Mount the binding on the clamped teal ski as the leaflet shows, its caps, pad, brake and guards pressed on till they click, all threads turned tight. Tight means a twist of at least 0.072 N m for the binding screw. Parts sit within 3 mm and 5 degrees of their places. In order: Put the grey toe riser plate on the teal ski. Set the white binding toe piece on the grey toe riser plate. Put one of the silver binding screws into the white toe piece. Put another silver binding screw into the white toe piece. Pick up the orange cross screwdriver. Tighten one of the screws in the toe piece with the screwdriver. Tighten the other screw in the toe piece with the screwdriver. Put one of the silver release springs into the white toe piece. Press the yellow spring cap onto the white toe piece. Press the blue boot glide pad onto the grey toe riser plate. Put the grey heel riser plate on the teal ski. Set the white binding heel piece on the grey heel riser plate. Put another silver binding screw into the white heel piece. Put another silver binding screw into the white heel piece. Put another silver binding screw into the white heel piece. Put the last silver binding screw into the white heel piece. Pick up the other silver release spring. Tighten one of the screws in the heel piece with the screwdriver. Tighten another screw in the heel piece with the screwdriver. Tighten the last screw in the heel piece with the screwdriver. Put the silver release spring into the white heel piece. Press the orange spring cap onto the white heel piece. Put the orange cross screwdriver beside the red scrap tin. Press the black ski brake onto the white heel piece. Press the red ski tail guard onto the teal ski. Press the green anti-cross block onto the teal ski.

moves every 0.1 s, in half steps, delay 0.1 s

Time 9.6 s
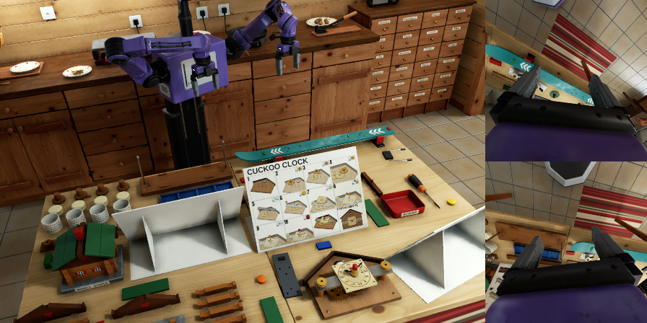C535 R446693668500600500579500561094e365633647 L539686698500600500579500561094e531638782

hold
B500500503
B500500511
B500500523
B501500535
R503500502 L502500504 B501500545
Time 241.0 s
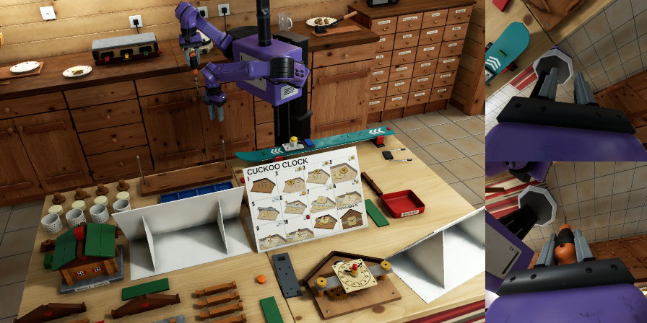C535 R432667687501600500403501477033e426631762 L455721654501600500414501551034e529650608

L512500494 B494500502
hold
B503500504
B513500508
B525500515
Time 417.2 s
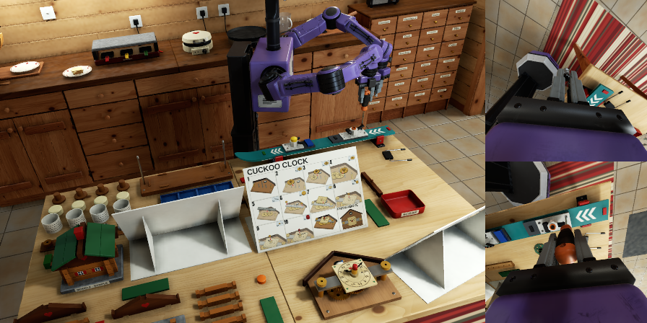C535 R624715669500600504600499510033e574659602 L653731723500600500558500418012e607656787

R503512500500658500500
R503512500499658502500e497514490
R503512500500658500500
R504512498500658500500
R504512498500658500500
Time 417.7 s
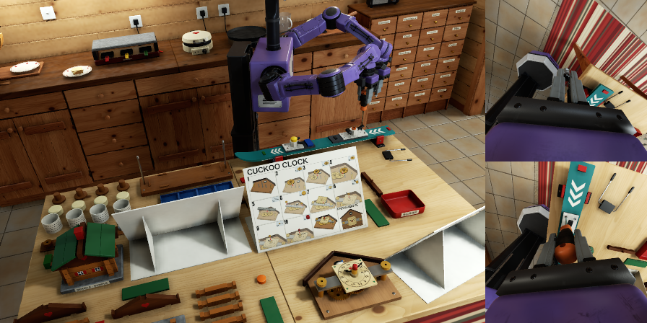C535 R623715669504600501552499415033e574662601 L653731723500600500558500418012e607656787

R506512499500658500500
R506512499499658502500
R507512500499658502500
R506512499499658502500
R506510499497658500500
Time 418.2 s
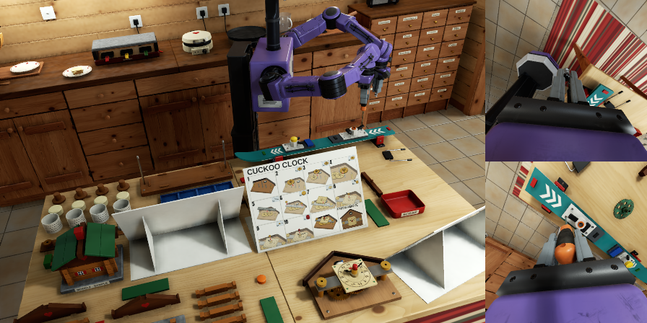C535 R623716670503600498446500416033e576664601 L653731723500600500558500418012e607656787

R506510499498658499500e506522499
R506510499500658500500
R506510499500658500500
R507506498500658500500
R507502498499650502500
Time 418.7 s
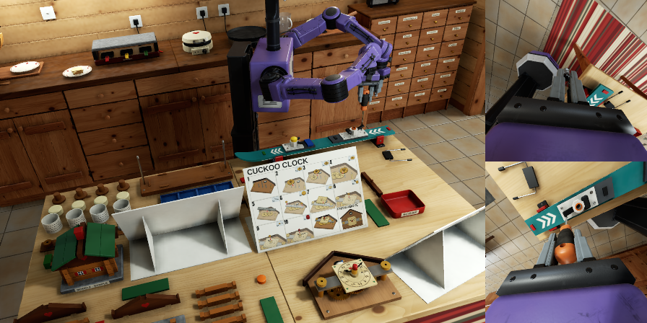C535 R623716670499600497401500512033e578669603 L653731723500600500558500418012e607656787

R507498498499608502500
R504492498499550502500
R501490498498472499500
R500494500498408499500
R502498501500368500500
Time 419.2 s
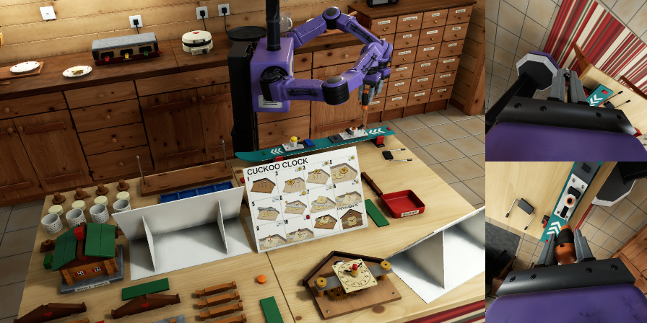C535 R624714669498600497415499553033e579671603 L653731723500600500558500418012e607656787

R502502501500352500500
R503502500500346500500
R501502498500344500500
R501502498500344500500
R501502498502344501500
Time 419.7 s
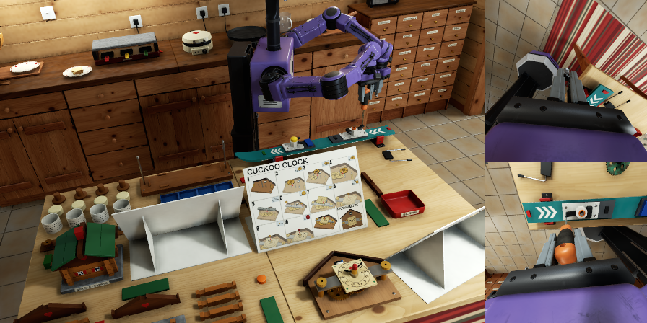C535 R623714669502600496412500452033e577665603 L653731723500600500558500418012e607656787

R503502500502344501500e484488485
R504502498500344500500
R504502498500344500500
R502502497500344500500
R504502498500344500500
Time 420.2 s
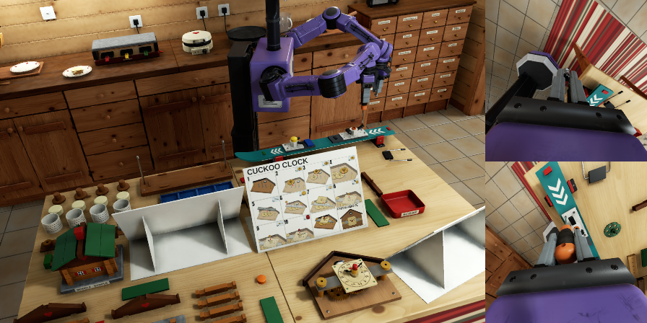C535 R623714669504600499505499400033e575663601 L653731723500600500558500418012e607656787

R503502500500344500500
R504502501500344500500
R506502499500344500500
R506502499502344501500
R504502501502344501500
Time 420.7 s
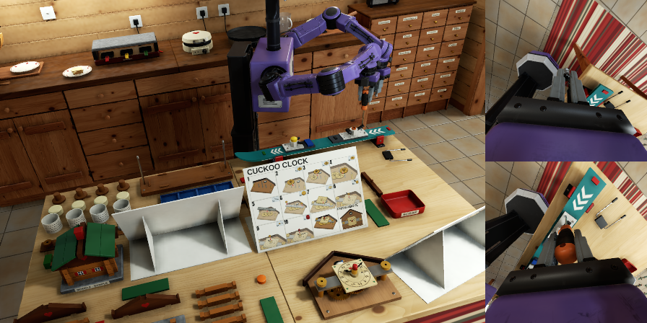C535 R624714669502600503592499461033e574660601 L653731723500600500558500418012e607656787

R504500501500344500500
R504502501500344500500e496488502
R504502501500344500500
R504502501500352500500
R504502501500394500500
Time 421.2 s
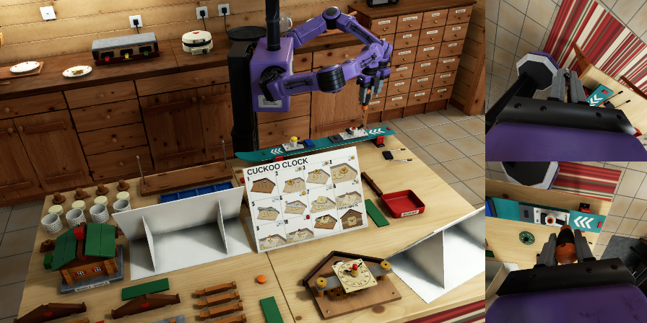C535 R624714669498600503576499565033e574658602 L653731723500600500558500418012e607656787

R503502500500440500500
hold
R503502500
hold
hold
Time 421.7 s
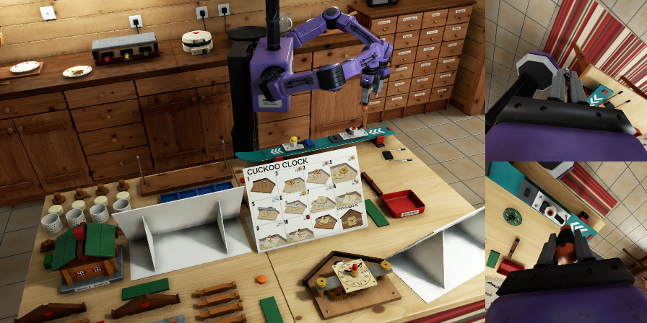C535 R624714669497600502547499588033e574657603 L653731723500600500558500418012e607656787

R502504501
R502508501
R502512501
R503516500500508500500
R503514500500550500500
R504510498499598502500
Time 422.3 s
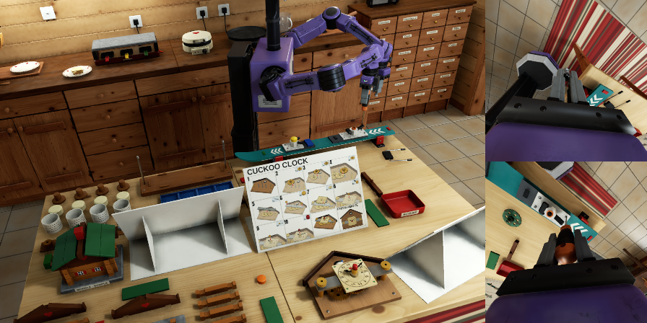C535 R624716669497600503550499587033e575657603 L653731723500600500558500418012e607656787

R504508498499634502500
R504508498500644503500 L504504498
R504508498500622500500
R504508498500592500500
R503508500500568500500
